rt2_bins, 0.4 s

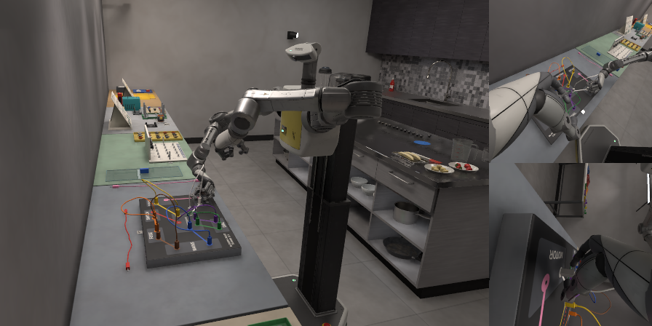R 528 -42 54, 51 62 -60, -71 69 10, 17, tips 16 27 122, 17 74 123, 7 47 80, -11 43 71. L 470 288 373, -51 -43 -74, -82 51 27, 18, tips 16 -26 122, 18 -75 124, 7 -47 80, -11 -43 71. Base. Camera 841 1479 759, -31 -90 -32, -95 31 4

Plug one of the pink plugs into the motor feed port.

0 110 105 183 128 128 128 220 128 129 128 128 128 128 128 128 128 128 128 128 132 63 108 124 120 76 210 128 128 128 128 128 128 128 128 128 128 128 128 128 128 128
